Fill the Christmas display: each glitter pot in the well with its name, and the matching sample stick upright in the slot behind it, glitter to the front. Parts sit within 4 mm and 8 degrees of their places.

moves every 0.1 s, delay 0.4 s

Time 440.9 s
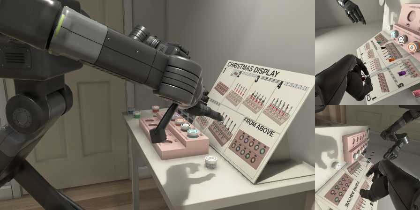C515 R529549403576550540453500588026t515519625i515575626m506543574r490540566l479539559e438490345 L524535479585548521474503597000t517465607i519445608m507456565r490458558l478459552e471546559

L486529467504500484500e485519474
L486532471504500484500e484516479
L487534478503500486500e485513485
L490531486503500489500
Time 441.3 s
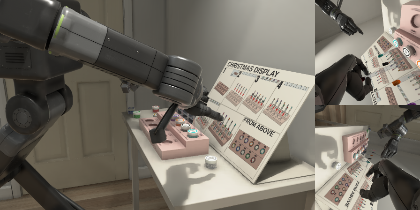C515 R529549403576550540453500588026t515519625i515575626m506543574r490540566l479539559e438490345 L519541463593528523475503597000t517465607i519445608m507456565r490458558l478459552e468553548

L494523493502501494500
L497514498501501497500
L500508501
L501504502
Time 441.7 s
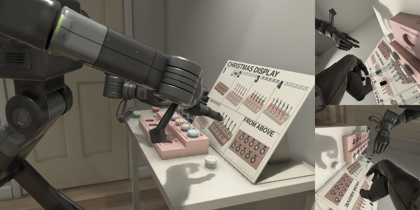C515 R528549403576550540453500588026t515519625i515575626m506543574r490540566l479539559e438490345 L514555450597504525475503597000t517465607i519445608m507456565r490458558l478459552e461561538

hold
hold
hold
L501498503499499501500
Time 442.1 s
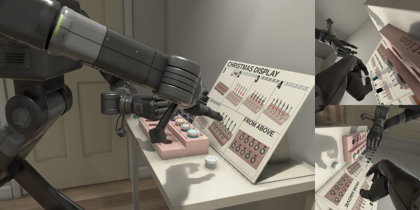C515 R528549403576550540453500588026t515519625i515575626m506543574r490540566l479539559e438490345 L512561448597499524476503597000t517465606i519444608m507456565r490458558l478459552e459562537

L501496503499499502500
L501494503497499504500
L501493503494499506500
L501495503491499509500
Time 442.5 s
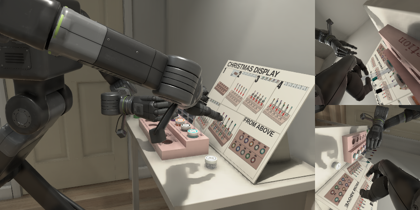C515 R528549403576550540453500588026t515519625i515575626m506543574r490540566l479539559e438490345 L512561448597500524476503597000t517465606i519444608m507456565r490458558l478459552e459562537

L501497504490499511500
L500500503491499510500
L500504503493499507500
L500506502
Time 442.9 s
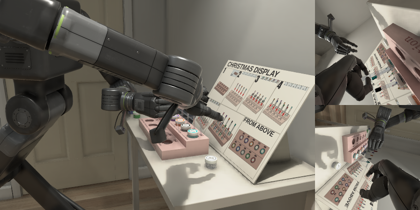C515 R529549403576550540453500588026t515519625i515575626m506543574r490540566l479539559e438490345 L513559448596507525474507596000t517465606i519444608m507456565r490458558l478459552e459562537

L500506502499500501500
L500503501
hold
hold
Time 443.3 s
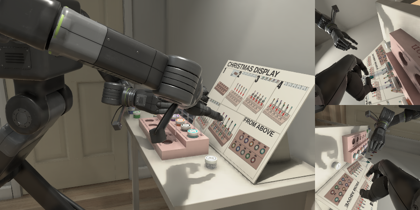C515 R529549403576550540453500588026t515519625i515575626m506543574r490540566l479539559e438490345 L513561449594522525471515595000t517465606i519444608m507456565r490458558l478459552e457563538

hold
hold
hold
L499498502
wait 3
L500500501
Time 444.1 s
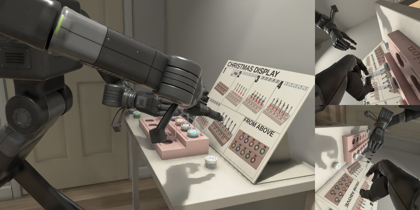C515 R529549403576550540453500588026t515519625i515575626m506543574r490540566l479539559e438490345 L513562449594522525472515595000t517465606i519444608m507456565r490458558l478459552e457563538

L500501501
L500502501
L500504501
L500505501
L500505501
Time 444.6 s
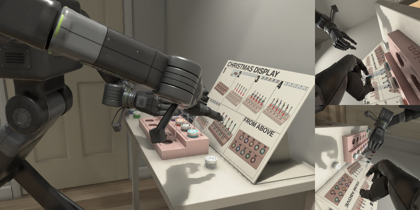C515 R529549403576550540453500588026t515519625i515575626m506543574r490540566l479539559e438490345 L513562450594522525472515595000t517465606i519444608m507456565r490458558l478459552e457563538

L499505501
L499505501
L499505501e501499500
L499505501
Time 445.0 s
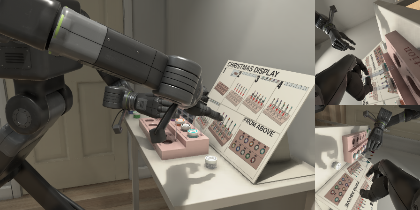C515 R529549403576550540453500588026t515519625i515575626m506543574r490540566l479539559e438490345 L514565450594522525472515595000t517465606i519444608m507456565r490458558l478459552e456563538

L499505501501500499500
L498505500
L498504500502500499500
L498505500502500499500
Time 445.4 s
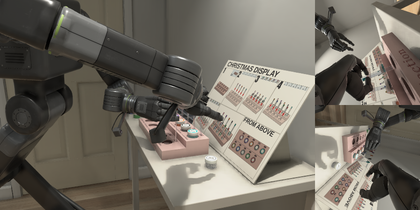C515 R528549403576550540453500588026t515519625i515575626m506543574r490540566l479539559e438490345 L513567450594522525472515595000t517465606i519444608m507456565r490458558l478459552e456564539

L498505501
L498505501501500499500
L498505501
L499504500
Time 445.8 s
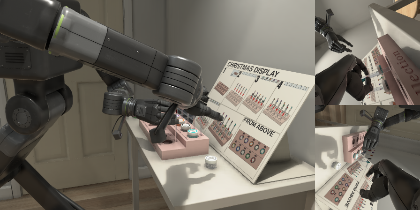C515 R529549403576550540453500588026t515519625i515575626m506543574r490540566l479539559e438490345 L513569449595520525472513595000t517465606i519444608m507456565r490458558l478459552e456564538

L499504500
L500504501
Lt501496498i501505497
L499499501500500500500
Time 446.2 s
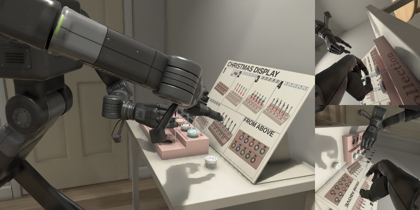C515 R529549403576550540453500588026t515519625i515575626m506543574r490540566l479539559e438490345 L512572449595519526472512595000t518465606i519444608m507456565r490458558l478459552e455564538

L499498501
hold
L500498501
hold
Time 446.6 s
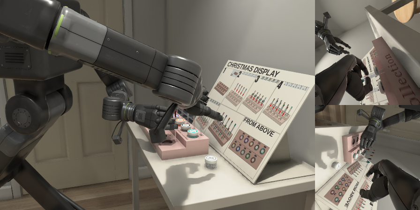C515 R528549403576550540453500588026t515519625i515575626m506543574r490540566l479539559e438490345 L512572449595519526472512595000t517465606i519444608m507456565r490458558l478459552e455564538

hold
L500499500
L500499499t501497499i501504498
Lt500499500i500501500
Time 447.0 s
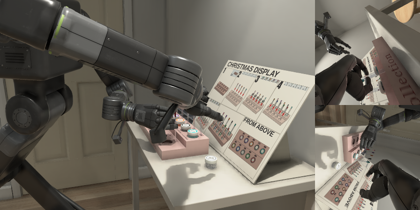C515 R529549403576550540453500588026t515519625i515575626m506543574r490540566l479539559e438490345 L512572449595519526472512595000t517465606i519444608m507456565r490458558l478459552e455564538

Lt500501500i500499500
Li500498500
Lt500503500i500497500
Lt500505500i499494500m500500502r500501502l500501501
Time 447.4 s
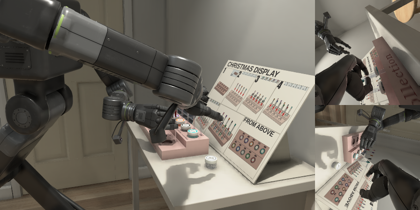C515 R529549403576550540453500588026t515519625i515575626m506543574r490540566l479539559e438490345 L513572449595519526472512595000t517465606i519445608m507456565r490458558l478459552e455564538

Lt500507500i499491499m500501505l501502503
Lt500504500m500500506r500503504l501502503
Lm500500506l500501505
Lm500500505r500502503l500500504
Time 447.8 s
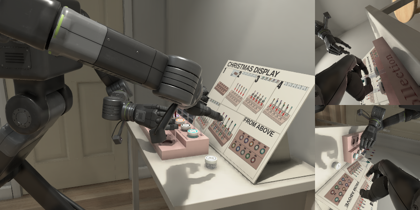C515 R528549403576550540453500588026t515519625i515575626m506543574r490540566l479539559e438490345 L513572449595519526472512595004t517468606i519441608m507456565r490458558l478459552e455564538

Lr500500502
Lr500500502l500500502
hold
Lr500499501
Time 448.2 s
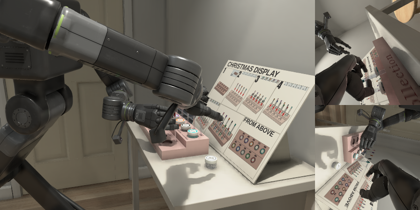C515 R529549403576550540453500588026t515519625i515575626m506543574r490540566l479539559e438490345 L513572449595519526472512595012t517472606i518434607m507456572r490461562l478461557e455564538

Lr500499501
hold
Lr500499501
Lr500499501
L497498500
L494497499
L488493499t500495500i500505500
L484489499500500501500
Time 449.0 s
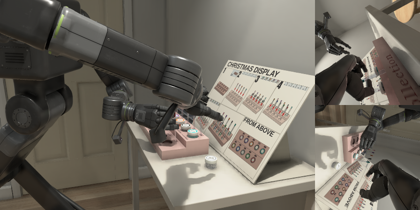C515 R529549403576550540453500588026t515519625i515575626m506543574r490540566l479539559e438490345 L513572449595519526472512595012t517472606i518434607m507457574r490460565l478461559e455564538

L483482501499500503500
L487475507499501507500i500504500
L496470518498501510500
L506469530497500512500t500499500e513490520
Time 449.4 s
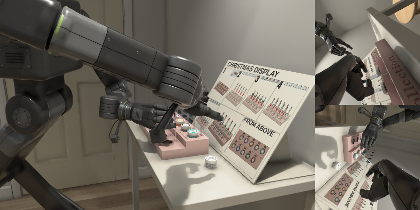C515 R529549403576550540453500588026t515519625i515575626m506543574r490540566l479539559e438490345 L509570448595519526472512595007t517468606i518437608m507457574r491459566l478461559e453565537

L514471540497500514500t500502500
L519474546497501515500t500500499i500502499m500500498r500500498l501500499
L521479550497501516500t500499500i500500501m499500500r499500500l501500500
L523484552497501516500t500498499i500502499m500500499r500500499l500500499
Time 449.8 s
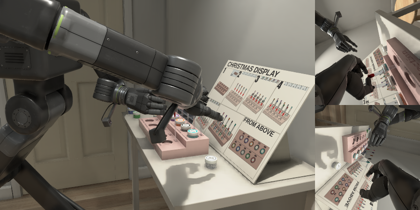C515 R528549403576550540453500588026t515519625i515575626m506543574r490540566l479539559e438490345 L506561452592530524472511595003t517467606i518440608m507457574r491459566l478461559e453565539

L522488553497501516500t500499501i500500501m500500502r500500501l500500501e508465553
L521492554496501517500t500499499i500502499m500500501e502461556
L519496555496501517500m500500498r500500499l500500499
L517500556496501517500t500499500i500499500m500500501r500500501l500500501
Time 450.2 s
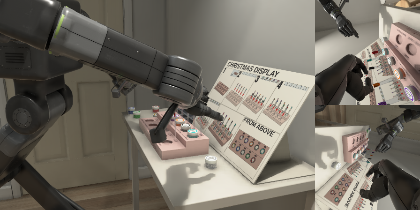C515 R529549403576550540453500588026t515519625i515575626m506543574r490540566l479539559e438490345 L515551474582553521471508595002t517466606i518441608m506457573r490460565l479461559e460554559

L514503555497501516500m500500501
L513506556497501517500l500500501
L511510556496501517500t500496500i500505500
L509513556496501517500t500496500i500505500
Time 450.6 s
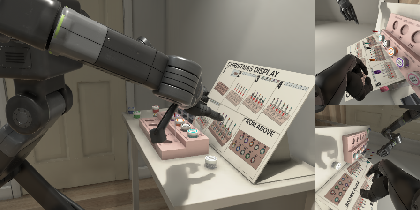C515 R529549403576550540453500588026t515519625i515575626m506543574r490540566l479539559e438490345 L522550496568572516471506595000t517465605i518443607m506457573r490460565l478461559e459538582

L507516556496501517500
L506517555496501517500i501505500
L505519554496501517500t500498501
L504521552497501516500t500497501
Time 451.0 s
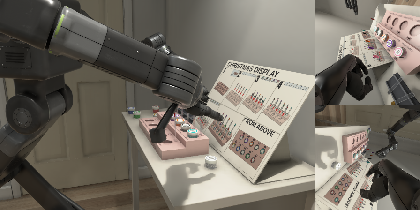C515 R529549403576550540453500588026t515519625i515575626m506543574r490540566l479539559e438490345 L526554517552585512471504596000t517463606i518443608m506457574r490460566l478461560e452525595

L503523551497501516500t500496500
L502526550497501517500t500498498i500503498m500500499r500500499l501500499
L501528549497501516500t500498498m500500497r500500497l501500498
L500531546497501514500l501500497
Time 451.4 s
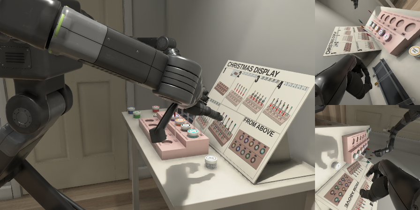C515 R528549403576550540453500588026t515519625i515575626m506543574r490540566l479539559e438490345 L528563542528596506471502596000t517460607i519448609m506457574r490460566l478461560e444514603

L498532539498501510500i501503498m500500497r500500497
L497531528499501506500m500500497r500500497l500500498
L497525518500500503500l500499498
L498518509m500500498r499499498
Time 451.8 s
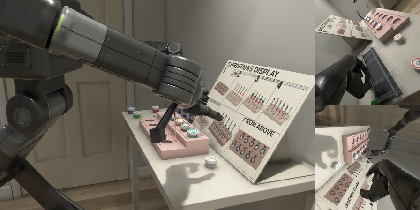C515 R529549403576550540453500588026t515519625i515575626m506543574r490540566l479539559e438490345 L528575562507600501473501596000t517460606i519448608m506457572r490460564l479461558e447518600

L499509503
L499503500501500500500
hold
hold
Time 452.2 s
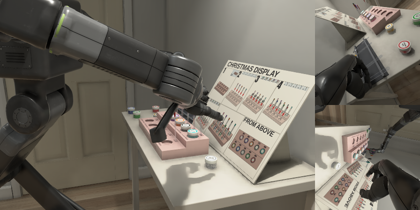C515 R529549403576550540453500588026t515519625i515575626m506543574r490540566l479539559e438490345 L527586571500600499473501596000t517460606i520449608m507457569r490460561l479460556e449522598

hold
Li500502499
Lt500499499
L500499499
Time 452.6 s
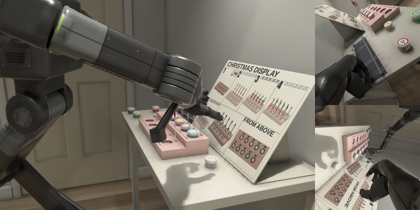C515 R529549403576550540453500588026t515519625i515575626m506543574r490540566l479539559e438490345 L527587571500600500473500596000t517460606i519449608m507457569r490459561l479460555e449523597

hold
hold
L499498499
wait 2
L499504499500501500500
L499509498
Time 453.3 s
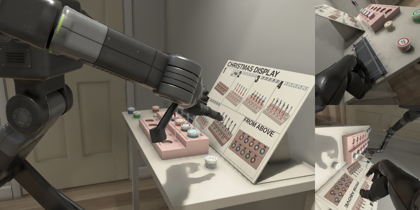C515 R529549403576550540453500588026t515519625i515575626m506543574r490540566l479539559e438490345 L527587571500600500473500596000t517460606i519449608m507457569r490459561l479460555e449523597

L499509498
L500505499
L502502500
L504501501
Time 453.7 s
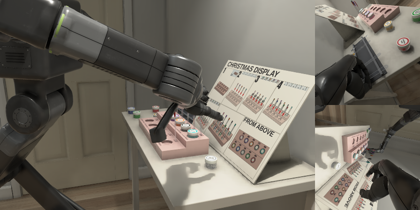C515 R529549403576550540453500588026t515519625i515575626m506543574r490540566l479539559e438490345 L527588570500600500474500596000t517460606i519449608m507457569r490459561l479460555e449523597

L507501503
L510501504
L511501503t501497499i500502499
L508500502
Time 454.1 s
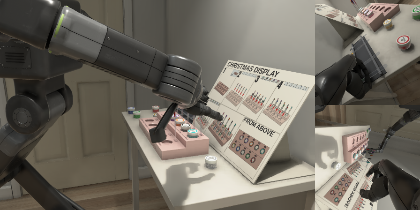C515 R528549403576550540453500588026t515519625i515575626m506543574r490540566l479539559e438490345 L528590570500600499474501597000t517460606i519449607m507457569r490459561l479460555e450525596

L505496502501500500500
L503492502
L509490503499500500500t500501500i500499500m500500501r500500501l500500501
L516492505498500499500t500506501i499492500m500500502r500501503l500501502
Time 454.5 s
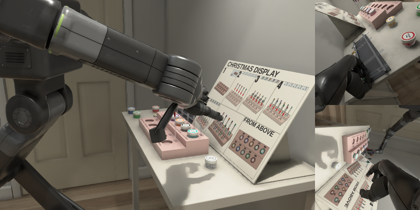C515 R529549403576550540453500588026t515519625i515575626m506543574r490540566l479539559e438490345 L532590571500600499474501597000t517460606i519449607m507457569r490459561l479460555e454526593

L522496506497500499500t500510501i498488500m500500505r501502504l500501504
L524499506497500499500i498489500m500500505l501501503
L520502504497500498500t500506501m500500502r500500502
L514505502498500496500t500502499m500500501l500500501
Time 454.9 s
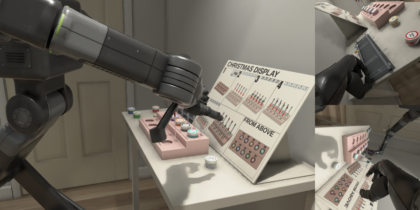C515 R529549403576550540453500588026t515519625i515575626m506543574r490540566l479539559e438490345 L536588573500600498474502596000t517461606i519447607m507457569r490459562l478460556e458526591

L507507501t500501499i500499500r499499501
L502507501
L500506500
L499504500
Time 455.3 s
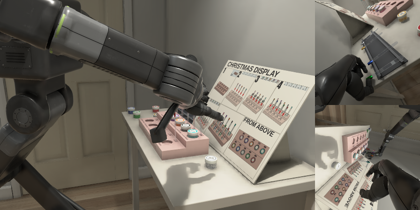C515 R529549403576550540453500588026t515519625i515575626m506543574r490540566l479539559e438490345 L544589575503600494474507596009t517470607i518436608m507457573r490460565l479461559e468526582

L499502500
hold
hold
hold
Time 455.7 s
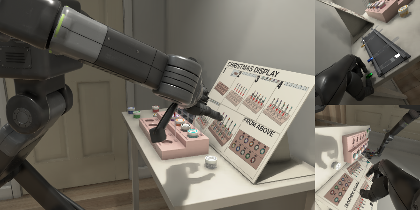C515 R529549403576550540453500588026t515519625i515575626m506543574r490540566l479539559e438490345 L545592575504600494474507596009t517470606i518436608m507457574r490460566l478461560e470527580

L498498500t500499500i500501500
L497498500500499501500t500497499i500503499m500500499r500500499l501500499
Lt500495500i500505500m500500501r501500500l501500500
hold
L499499500i500504501r500500501
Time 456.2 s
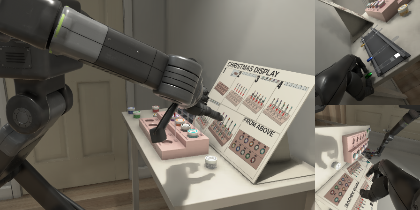C515 R529549403576550540453500588026t515519625i515575626m506543574r490540566l479539559e438490345 L545592575504600494474507596009t517470606i518436608m507457574r490460566l478461560e470527580

Li500505500
Lt500499500i501505500
Lt500501500i500501499
Lt501498498i501502498m500499498r500500498l500500499
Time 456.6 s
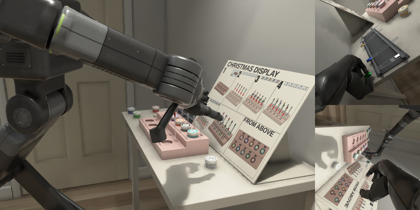C515 R529549403576550540453500588026t515519625i515575626m506543574r490540566l479539559e438490345 L544592575503600494473507596003t517466606i518440608m507457574r491460566l479461559e469527580

Lt501495497i501504497m500500497r500500497l500500497
Lm500500497l501500497
Lt501494498i501506498m500500497r500500497
Lm500500497r500500497l501499497
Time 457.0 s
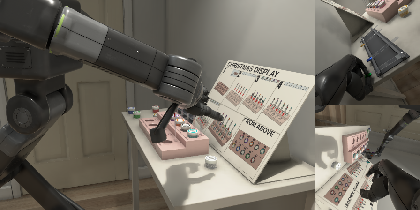C515 R529549403576550540453500588026t515519625i515575626m506543574r490540566l479539559e438490345 L544592575503600494473507596002t517466606i518442608m507457574r490460566l479461559e469527580

Lt500494498m500500497
Li500506497m500500497r500500497
Lt500494497m500500497r500499497l500500498
L499497500i501506497m500500497l500500498
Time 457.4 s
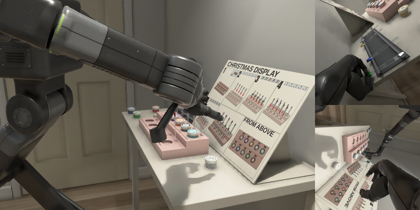C515 R529549403576550540453500588026t515519625i515575626m506543574r490540566l479539559e438490345 L544592575503600494473507596000t518465605i519444608m507457571r490460563l479461557e469527580

L499495500
L499493500m500500497r500499498l500499498
L499492500
L499492499
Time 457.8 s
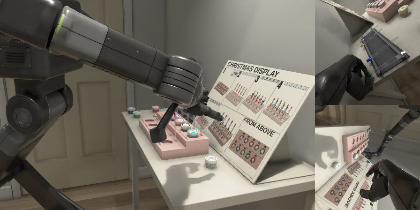C515 R529549403576550540453500588026t515519625i515575626m506543574r490540566l479539559e438490345 L544592575504600494473507596000t517464606i519444608m507456566r490460559l479460553e469527580

L499494499m500499499r499499499l500499499
L499496499
hold
hold
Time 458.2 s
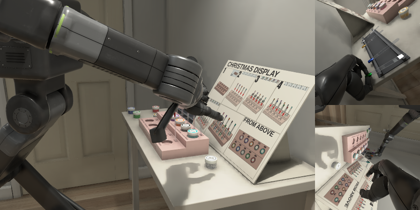C515 R529549403576550540453500588026t515519625i515575626m506543574r490540566l479539559e438490345 L544589575504600494473507596000t517464606i519444608m507456564r490459557l479459551e468526582

hold
L498493497
L497485493
L496475487e488493516
L494468480e486490518
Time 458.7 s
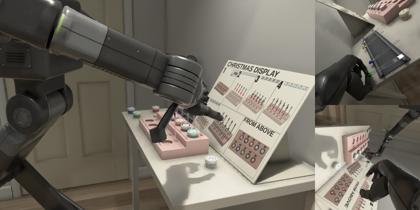C515 R529549403576550540453500588026t515519625i515575626m506543574r490540566l479539559e438490345 L544589575504600494473507596000t517464606i519444608m507456563r490458556l478458551e468526582

L493463475500500499500
L493461472500500498500
L493463470501500495500
L493463468502500491500
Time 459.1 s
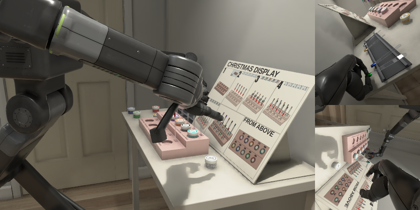C515 R529549403576550540453500588026t515519625i515575626m506543574r490540566l479539559e438490345 L544582571504600494473507596000t517464606i519444608m507456563r490458556l478458551e463524588

L492465466502500488500
L491465465503499486500
L491467465503499484500
L491468465504500484500
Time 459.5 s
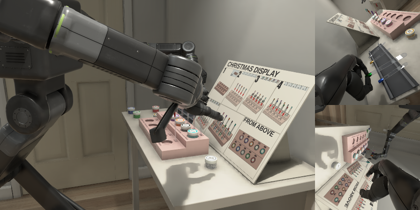C515 R529549403576550540453500588026t515519625i515575626m506543574r490540566l479539559e438490345 L541567560509600496473506596000t517464606i519444608m507456563r490458556l478458551e457520594

L492468463504500484500
L492469462503500484500
L492471461503499484500
L492473461504499484500
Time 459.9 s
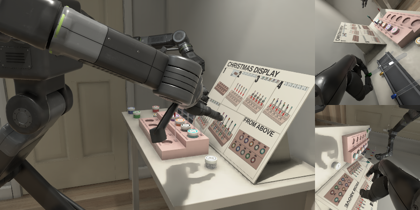C515 R529549403576550540453500588026t515519625i515575626m506543574r490540566l479539559e438490345 L539553545529596501474507596000t517464606i519444608m507456563r490458556l478458551e451515599

L492475460504500484500
L492477459504500484500
L491480458504500484500t502494498r500499499
L490482457504499484500
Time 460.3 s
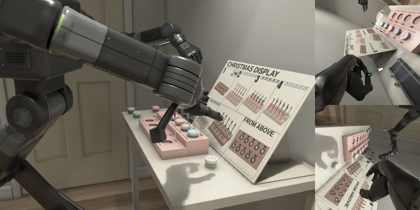C515 R529549403576550540453500588026t515519625i515575626m506543574r490540566l479539559e438490345 L537542532547588506474507596000t517464606i519444608m507456563r490458556l478458551e451514600

L489486456504499484500
L489490456504500484500
L487495455504500484500
L485499455504499483500e521526460
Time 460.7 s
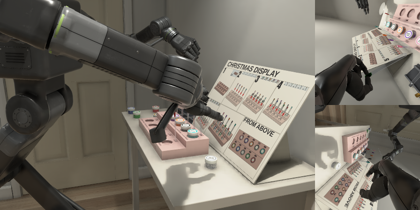C515 R529549403576550540453500588026t515519625i515575626m506543574r490540566l479539559e438490345 L534531513568572512476507597000t518464606i519444608m507456563r490458556l478458551e460520592

L483504456504499483500
L482508456504499483500
L481513459504499484500
L480517462504499484500
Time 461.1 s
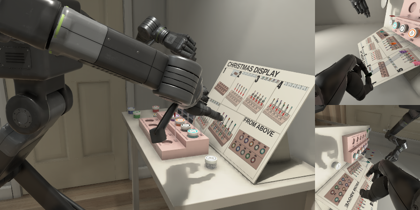C515 R529549403576550540453500588026t515519625i515575626m506543574r490540566l479539559e438490345 L530527494582555516476507597000t518464606i519444608m507456563r490457556l478458551e469531577

L478522466505499484500
L477527470505500483500
L477531477504500484500
L477535483503500485500e477522490
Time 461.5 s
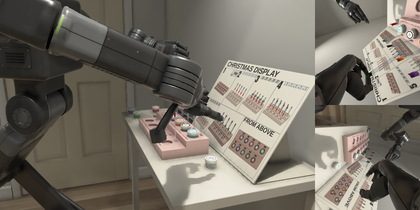C515 R529549403576550540453500588026t515519625i515575626m506543574r490540566l479539559e438490345 L525530478591536520476506597000t519464606i519444608m507456563r490457556l478458551e472541564

L480533491503500487500e481515496
L485529496503500490500
L492520500501500494500
L497512500
